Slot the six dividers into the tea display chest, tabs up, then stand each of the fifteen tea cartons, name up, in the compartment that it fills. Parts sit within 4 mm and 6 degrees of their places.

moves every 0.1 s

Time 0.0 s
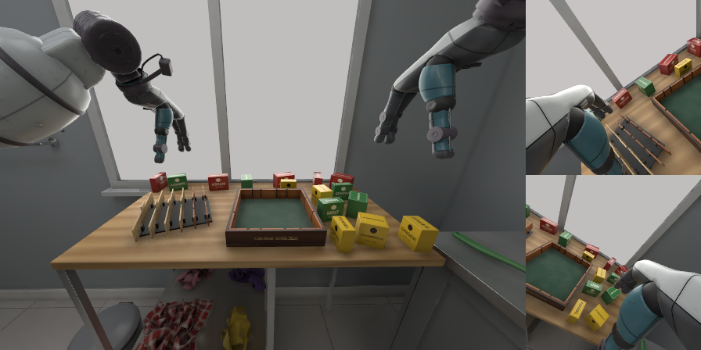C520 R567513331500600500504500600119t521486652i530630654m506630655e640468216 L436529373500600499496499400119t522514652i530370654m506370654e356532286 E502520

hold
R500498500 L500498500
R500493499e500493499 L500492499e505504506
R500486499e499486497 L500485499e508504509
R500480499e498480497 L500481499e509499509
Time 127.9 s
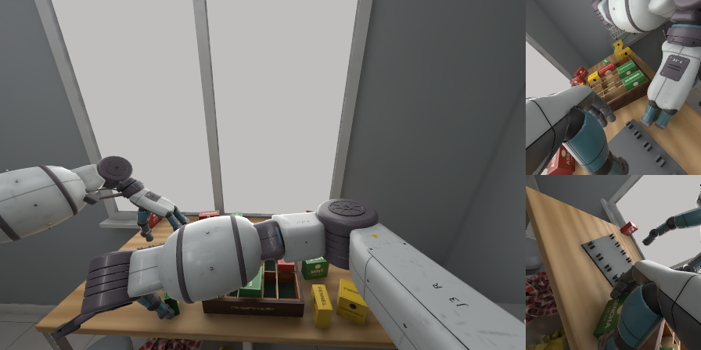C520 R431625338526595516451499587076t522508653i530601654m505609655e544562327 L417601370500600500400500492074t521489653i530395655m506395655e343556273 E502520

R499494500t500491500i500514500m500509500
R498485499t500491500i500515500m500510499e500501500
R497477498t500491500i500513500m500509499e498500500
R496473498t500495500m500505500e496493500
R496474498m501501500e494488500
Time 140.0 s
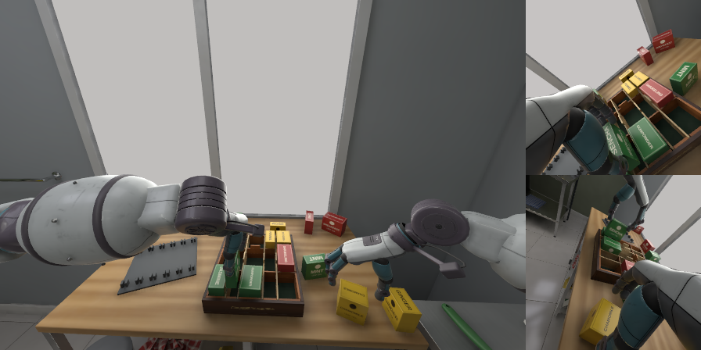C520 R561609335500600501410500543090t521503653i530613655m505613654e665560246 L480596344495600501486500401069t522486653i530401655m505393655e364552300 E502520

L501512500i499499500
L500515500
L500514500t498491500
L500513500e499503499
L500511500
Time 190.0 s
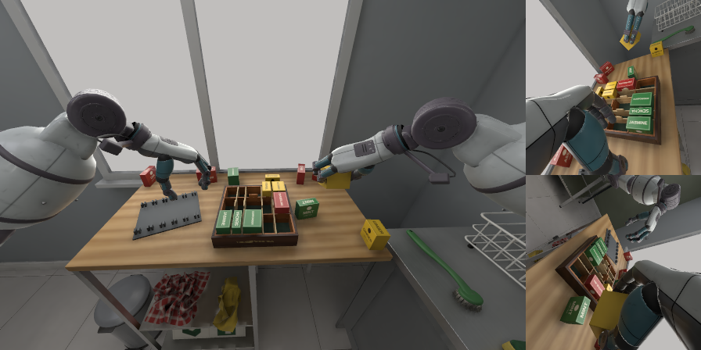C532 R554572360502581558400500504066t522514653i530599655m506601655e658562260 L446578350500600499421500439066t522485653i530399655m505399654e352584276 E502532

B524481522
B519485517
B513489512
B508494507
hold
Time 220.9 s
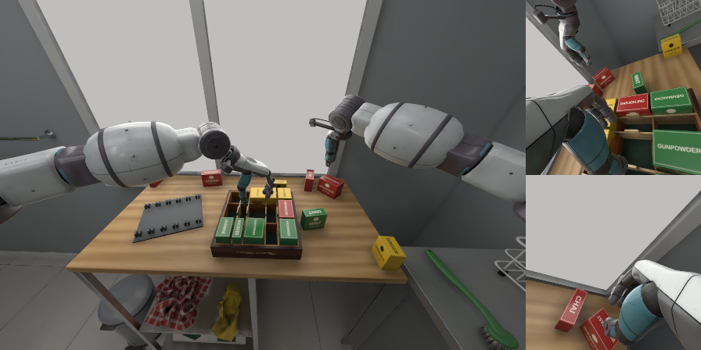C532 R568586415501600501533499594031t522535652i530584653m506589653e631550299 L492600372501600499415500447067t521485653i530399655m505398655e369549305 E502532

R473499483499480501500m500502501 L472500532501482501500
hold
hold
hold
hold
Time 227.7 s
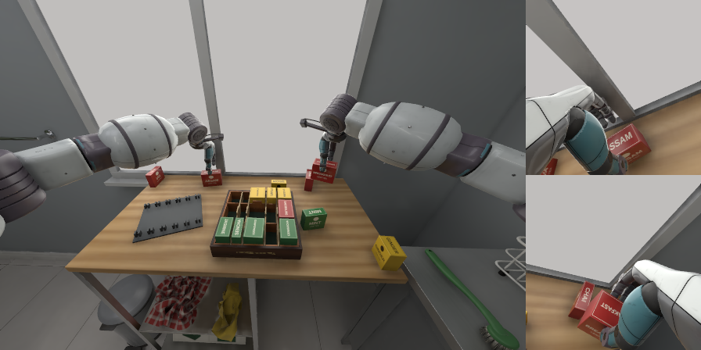C532 R561585407501600500540499592054t521520653i530594655m506594654e630550300 L437606432500600499514499401067t521485653i530399655m505398655e376547310 E502532

R466500480500472501500e510502491
R467500480499473501500e508500493
R467500480499473501500e507502494
R467501480500472501500e504504496
R467500481500472501500e503504497
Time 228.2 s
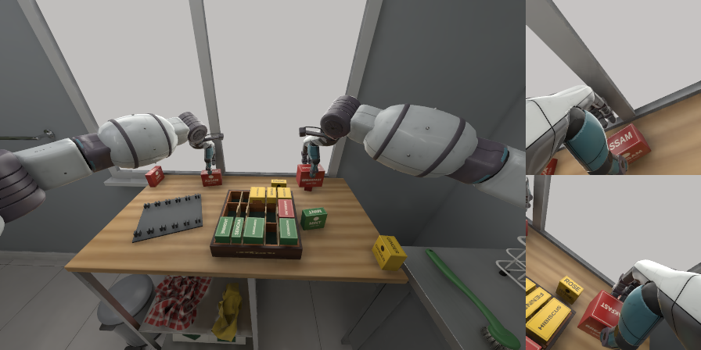C532 R543585396501600501490499599054t521520653i530594655m506594654e634550296 L437606432500600499514499401067t521485653i530399655m505398655e376547310 E502532

R467500481500472501500e499504500
R466501480499473501500e499505501
R466500480499473501500e495504504
R466501480499472501500e494505505
R466500481500472501500e492505507
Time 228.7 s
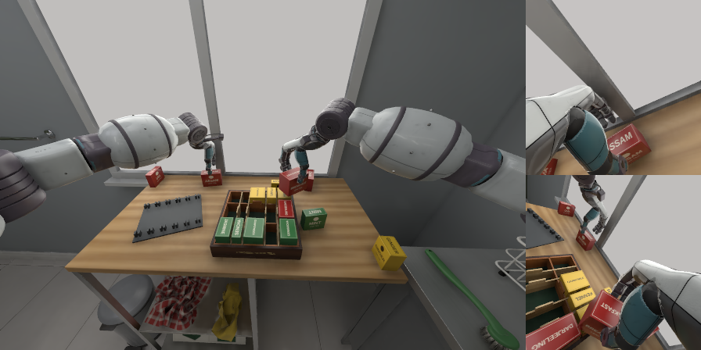C532 R525585385501600502443499582054t521520653i530594655m506594654e632552298 L437606432500600499514499401067t521485653i530399655m505398655e376547310 E502532

R467502481500473501500e488507510
R467502481499473501500e487507511
R466502481499472501500e483508513
R466504481499472501500e481509514
R466503481499472501500
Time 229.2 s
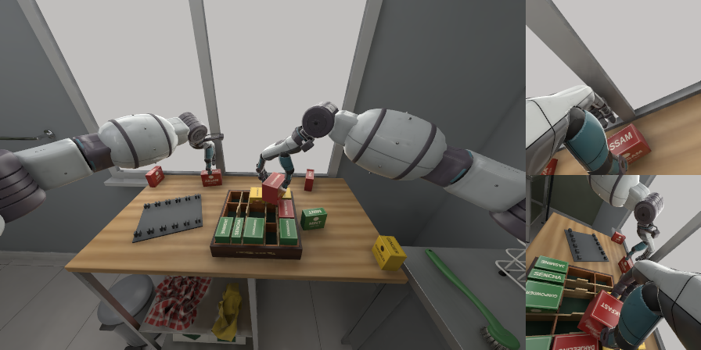C532 R508586375500600502410499544054t521520653i530594655m506594654e624556304 L437606432500600499514499401067t521485653i530399655m505398655e376547310 E502532

R467503481499473500500
R471503483500476500500
R475503486500481500500
R485503491499488500500
R492501495499493500500
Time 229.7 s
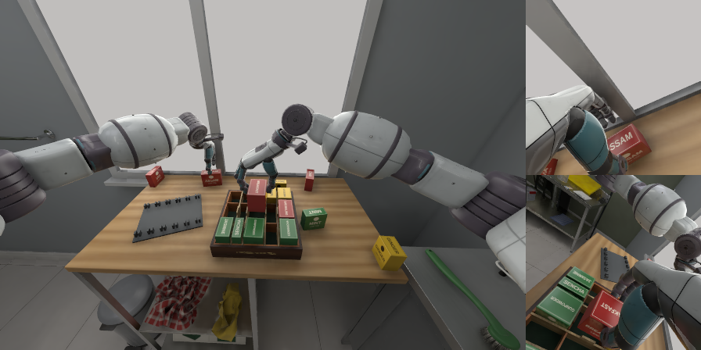C532 R494588367499600502400499506054t521520653i530594655m506594654e614560310 L437606432500600499514499401067t521485653i530399655m505398655e377547310 E502532

hold
hold
hold
hold
R499502500
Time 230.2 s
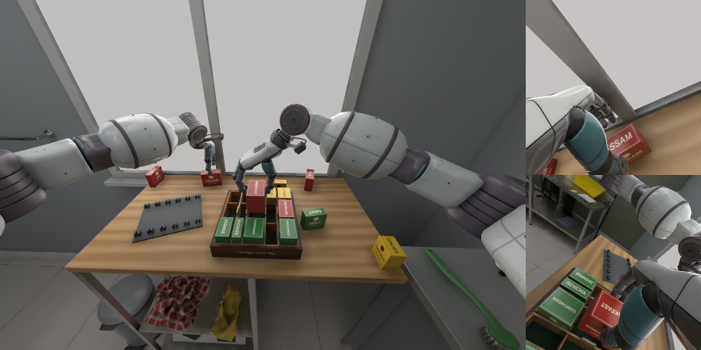C532 R493588367499600502400499504054t521520653i530594655m506594654e613560311 L437606432500600499514499401067t521485653i530399655m505398655e376547310 E502532

R499505499
R499507499
R499507499e502501499
R500510499500500501500e503502498
R500513500
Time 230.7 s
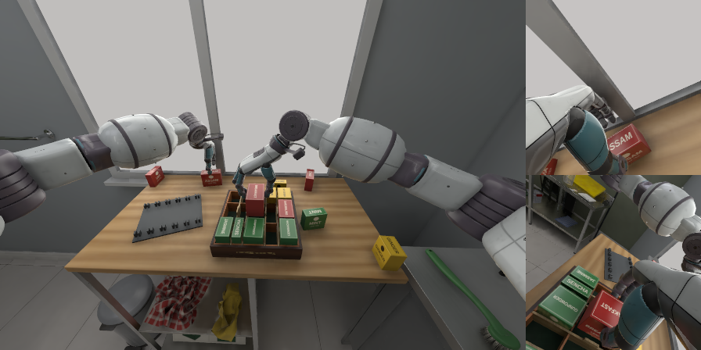C532 R493591366499600502400499504054t521520653i530594655m506594654e613561310 L437606432500600499514499401067t521485653i530399655m505398655e376547310 E502532

R500515500
R500515500
R500512500
R500509500
R500509500
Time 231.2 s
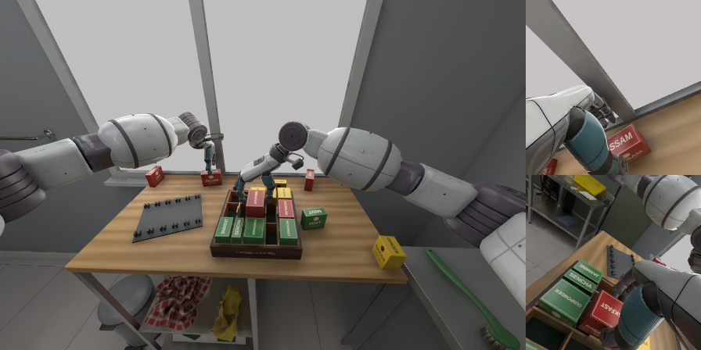C532 R493599366498600502400498504054t521520653i530594655m506594654e614565310 L437606432500600499514499401067t521485653i530399655m505398655e376547310 E502532

R500510500
R500513500
R500515500
R500514500
R500510500
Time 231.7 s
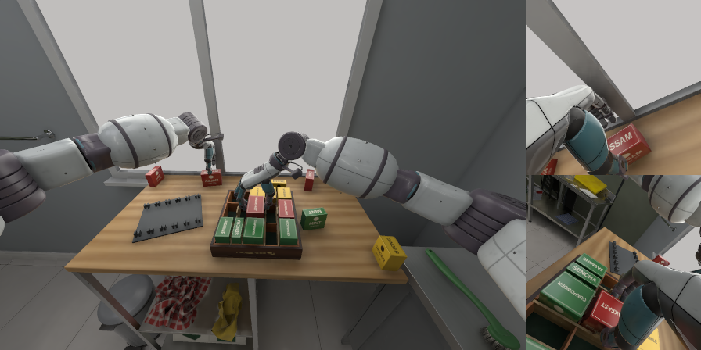C532 R493606366498600502400498504054t521520653i530594655m506594654e614569309 L437606432500600499514499401067t521485653i530399655m505398655e376547310 E502532

R500505500
hold
hold
L500504499t500496500i500502500m500502500
L501510499t500493500i500505500m500505500
L501515499m500505500
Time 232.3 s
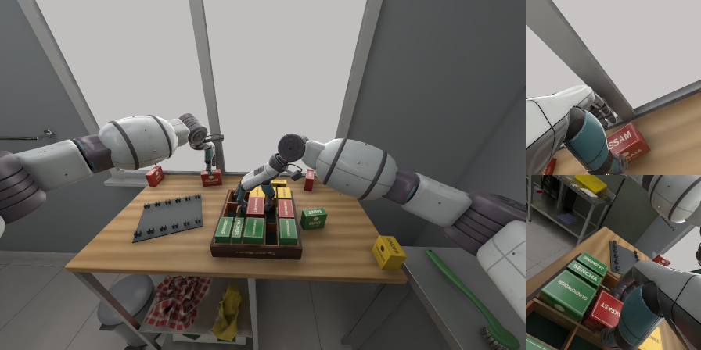C532 R493607367498600502400498504054t521520653i530594655m506594654e614570309 L437608432500600499514499401061t521482653i530401655m505400655e376548310 E502532

L500517500t501500500i500501500m500501500
L500513500t501496499i500503499m500502499
L500508500t500500499m500502500
Lt500498500m500502500
L500501499t500495500i500504500m500503500
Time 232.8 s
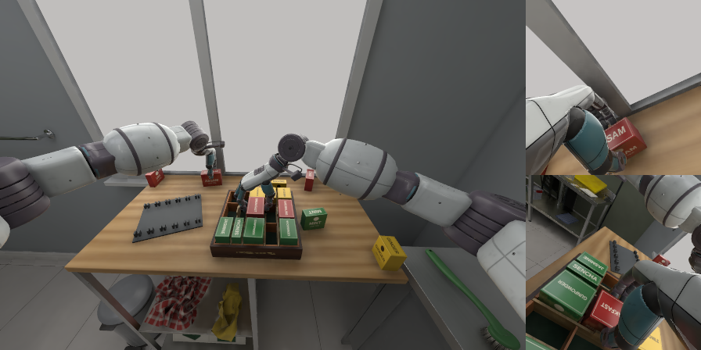C532 R493607367498600502400498504054t521520653i530594655m506594654e614570309 L438613432500600499514499401053t522479653i530405654m506404655e377551310 E502532

Lt500500501i500500501m500501500
hold
R500500500t501513499i499492499m501495499 Lt499500500i500501500m500502500
R500501500t500504500i500497500m500498500 Lt500495500i500506500m500505500
Rt500499500i500501500m500501500 Lt500491500i500509500m500508500
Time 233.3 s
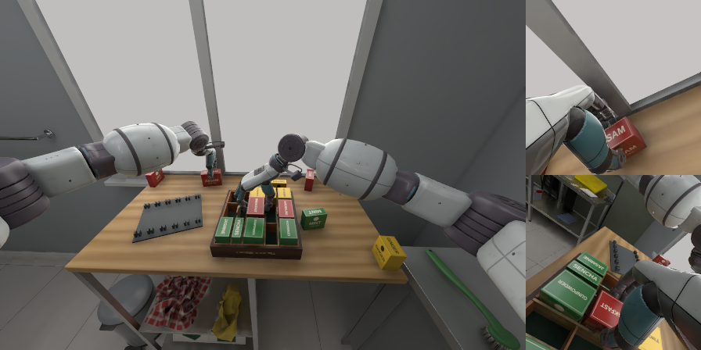C532 R493607367498600502400498504056t521518653i530594655m506594654e614570309 L438613432500600499514499401045t521474653i530410655m506409655e376551310 E502532

Lt500495500i500506500m500505500
R500500500i500501500m500501500 Lt500501500i500500499m500501500
R500499500t500500499i500501500m500501500 Lt500494498i500505498m500501499
R500498500t500498500i500503500m500503500 Lt501487497i500509498m500503499
R500493500t500494500i500508500m500507500e501492501 Lt501482496i500512498m500505498
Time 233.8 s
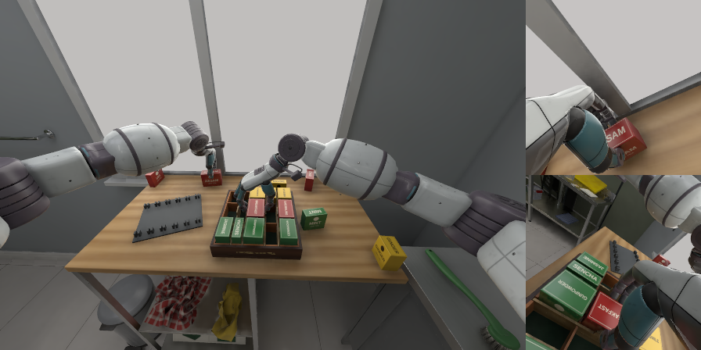C532 R493607367498600502400498504062t521516653i530598655m506598655e614570309 L438613432500600499514499401039t521472653i530413654m506412654e376551310 E502532

R501486499t500493500i500508500m500507500
R506481497t500496500i500505500
R513482494t500499500 L500499500t502484497
R529488489t500501500 L500493500
R544495484500501500500 L501485500e500491501
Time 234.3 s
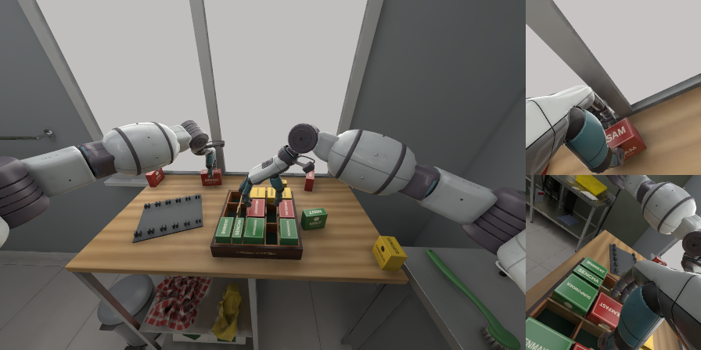C532 R502599363499600502400499504072t521511653i530604655m506604655e620566306 L438612432500600499514499401039t521472653i530413654m505412654e377551310 E502532

R556499480e544498466 L503470496500502500500e496485498
R561500477e546496460 L506456490500506500500e492481495
R562500476499501500500e545496456 L509449481500514500500e486481489
R561501475e543496454 L513455471500522500500e482484485
R562500476499501499500e540495452 L516469465500527500500
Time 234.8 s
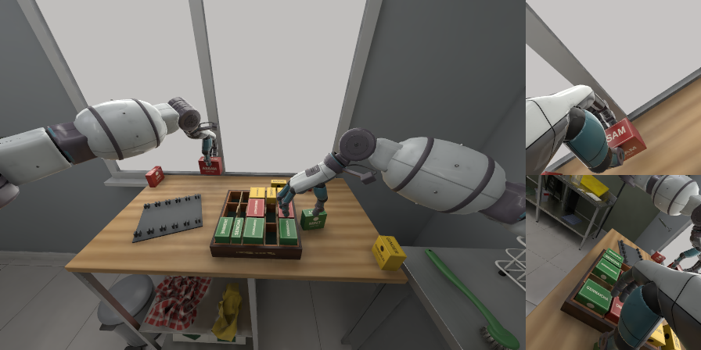C532 R533599351498600503400498506072t521512653i530604655m506604655e643564284 L442590423499600500490500401039t521472653i530413654m505412654e371542306 E502532

R562501476e537494450 L518484463499529500500
R562501477e534493448 L519495461498530499500
R563501478498501500500e531490447 L520499461499530499500
R563501477e528489446 L519501461499530499500
R563500477499501499500e524487447 L519500461499530499500
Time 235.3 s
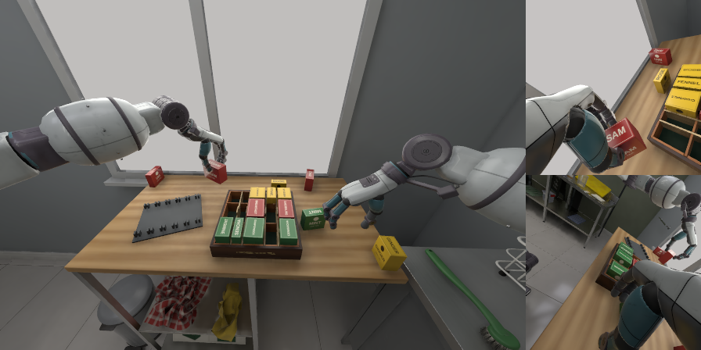C532 R566599339498600502400498508072t521512653i530604655m506604655e661560256 L452587402499600501440500420039t521472653i530413654m505412654e361543297 E502532

R562500477e520486448 L520500460498531499500
R559501478499501499500e516484452 L519502460498531500500
R549505482 L519501461499530500500
R537509487 L520503461498530499500
R522511493 L520503462498530499500
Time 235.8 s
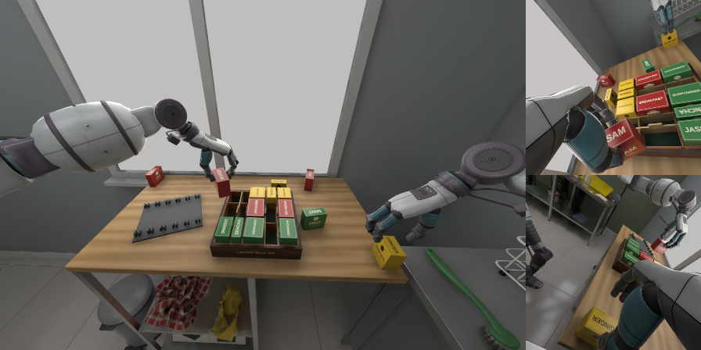C532 R592601329499600502400499509072t521512653i530604655m506604655e669553232 L463587381500600501407500464039t521472653i530413654m505412654e359547295 E502532

R510513497 L519505463498530500500
R502509500 L517505466499527500500e506506506
L515504471499523500500e506504506
L510503480498515500500e505503505
L506502489498508500500e503502503
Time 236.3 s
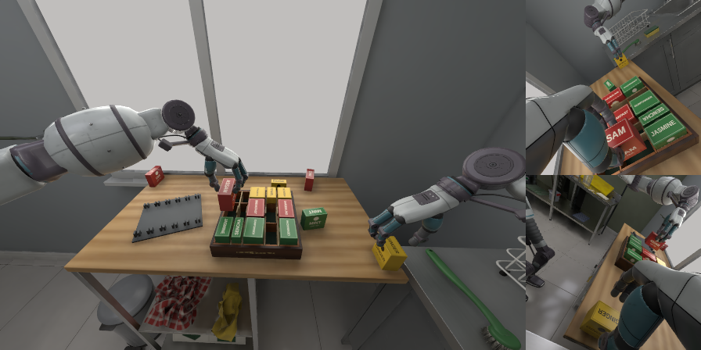C532 R593604329499600501400499509072t521512653i530604655m506604655e669553230 L470589366500600501400500502039t521472653i530413654m505412654e361550297 E502532

hold
L501501499499501500500
hold
hold
Rt500503500i500499500m500498500 L500503500499500499500
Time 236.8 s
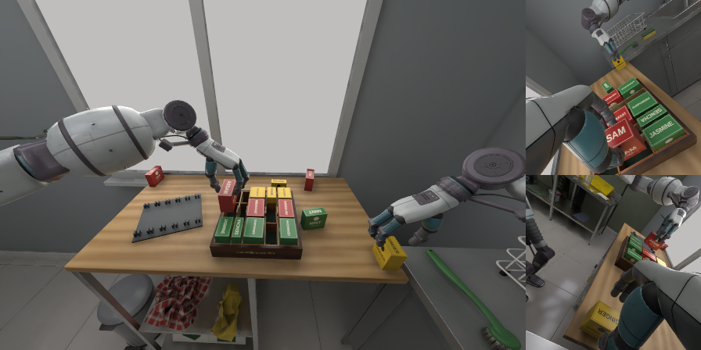C532 R593604329499600501400499509072t521512653i530604655m506604655e669553230 L470589366500600500400500504039t521472653i530413654m505412654e362550297 E502532

Rm500499500 L500505500
Rt500507500i500496500m500498500 L500507500499500500500
Rt500501500i500498500 L500506500499500500500
Rt500504500i500498500m500498500 L500510500
Rt500498500m500499500 L500513500
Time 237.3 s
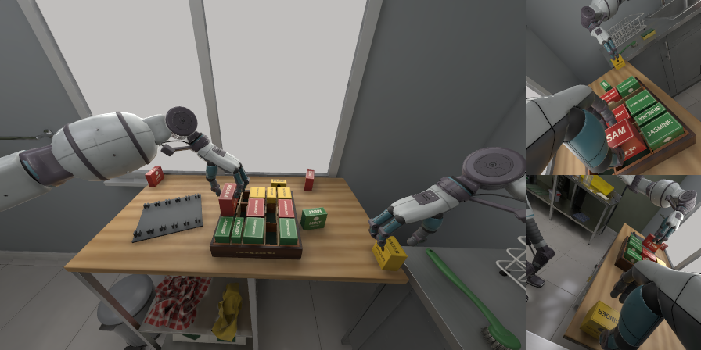C532 R593604329499600501400499509064t521517653i530601655m506601655e669553230 L470594366501600498400501504039t521472653i530413654m505412654e362552297 E502532

L500515500
L500514500
L500512500
L500510500
L500509500
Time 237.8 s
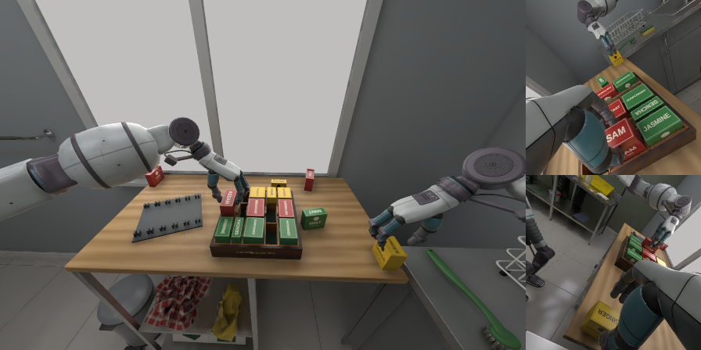C532 R593604329499600501400499509066t521515653i530601655m506601655e669553230 L470600366501600498400501504039t521472653i530413654m505412654e362556297 E502532

L500509500e500502499
L500513500e500503499
L500516500e500505499
L500516500e499505499
L500510501
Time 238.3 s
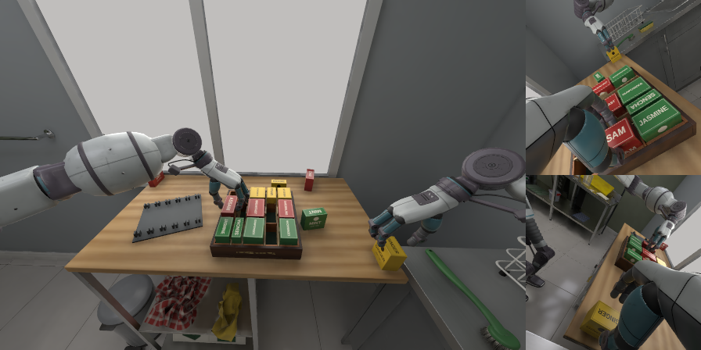C532 R593604329499600501400499509066t521515653i530601655m506601655e669553230 L470608366501600498400501504039t521472653i530413654m505412654e361558296 E502532

L500505500
hold
hold
hold
R500505499t500502500i500498500m500498500
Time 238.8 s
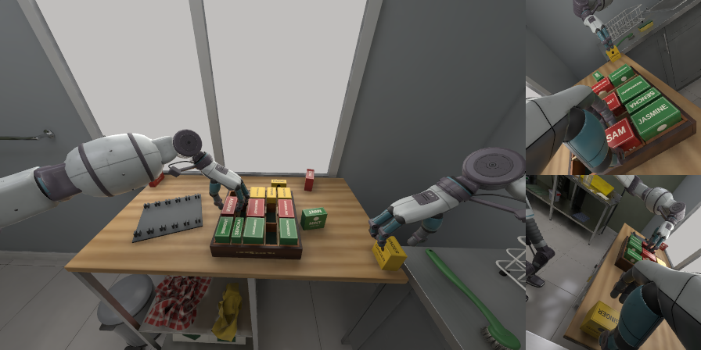C532 R593604329499600501400499509065t521515653i530601655m506601655e669553230 L470608366501600499400501504039t521472653i530413654m505412654e361559296 E502532

R500510499t500505500i500495500m500495500
R500515499t500505500m500495500
R500517500t500505500i500496500m500496500
R500514500t500504500i500497500
R500508500500501501500t500499500i500499500
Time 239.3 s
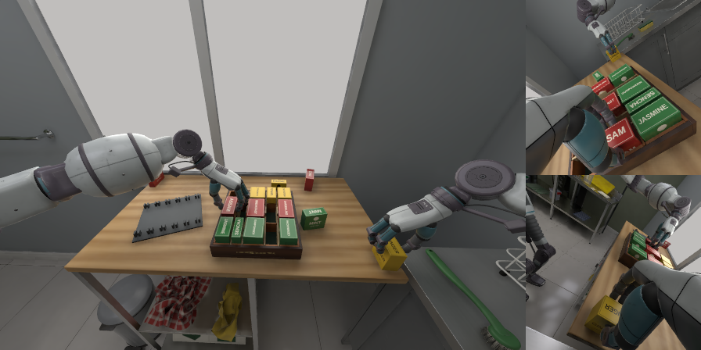C532 R593612329499600501400499509053t521521653i530595655m506595655e669554230 L470608366501600499400501504039t521472653i530413654m505412654e361558296 E502532

R499503500t500501500i500498500m500499500
R500501500500500500500t500500501i499500500
R500500500t500501500 Lt503484497
Ri500501500
Rt500502500i501497500m500498500 L500500500t502488498i499508499m500503500
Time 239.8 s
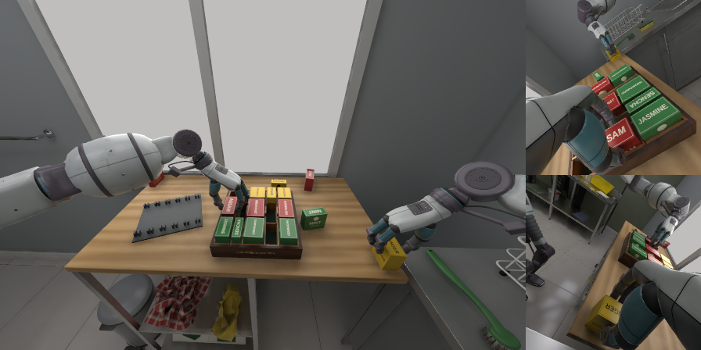C532 R593612329499600501400499510052t521522653i530594655m506594655e669554230 L470608366501600499400501504039t522471653i530413655m505412654e361559296 E502532

Rt500505500i500494500m500495500 L500501500t500496500i500503500m500501500
Rt500508500i500491500m500492500 Lt499500500i501500500m500499500
Rt500510500i500494500m500495500 Lt499500500i500500499
Rt500499500i500499500m500495500 L500500500t499500500i500499500m500499500
R500500500t500502499i500496499m500499499 Lt500500499i500499500m500498500
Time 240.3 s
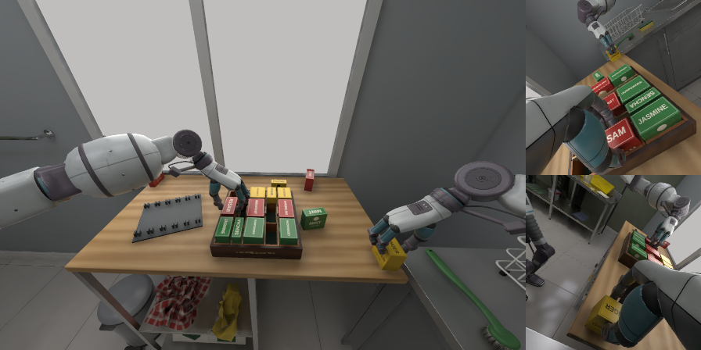C532 R593612329499600501400499509041t521526654i530588655m506588655e669554230 L470608366501600499400501504043t521474654i530411655m505411654e361559296 E502532

Rt501509498i500492498m500497499 L500499500t500502499i500497500m500496500
Rt501517496i500489497m500496498 L500493500t500507499i500493499m500492500
Rt501517497 L500485501t500507500i500494500
Rt501517497i500489498m500495499 L500471508t500504500m500497500
R500499500 L499463517e509484510
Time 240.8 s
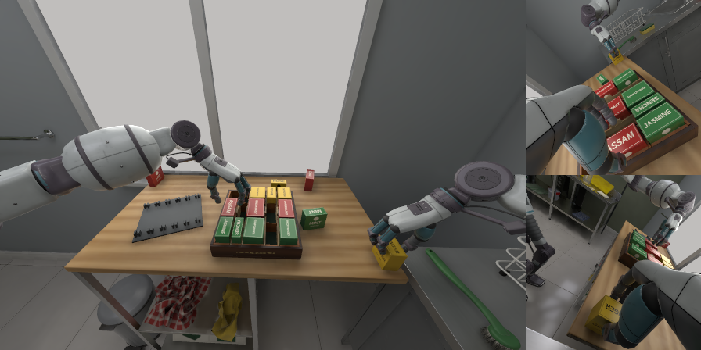C532 R593612329499600501400499509038t521528653i530586655m506587654e670554230 L470600368501600499400501504056t521480653i530404655m505403654e362557297 E502532

R500494500 L498469536m500500501e518486518
R500487501m500494498 L497484552t500500501e528493525
R496474503 L497497563500501501500e537497531
R489459507 L496500568501501501500e542496532
R476454511 L496504563502501501500e543498530
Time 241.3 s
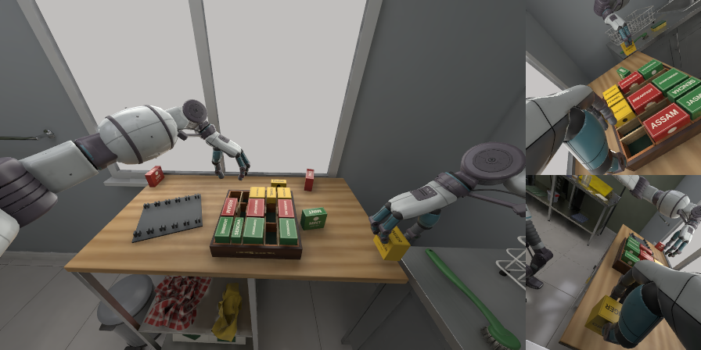C532 R589599330499600501400499510038t521528653i530586655m506587654e669553232 L468594397501600498400501505056t521480654i530404655m505403655e378552311 E502532

R464454518 L497504553e540497525
R454467522500499500500 L498505536
R449481526 L498504520
R446492526e479507553 L499503507
R446496526500500500500e476505552 L499501502
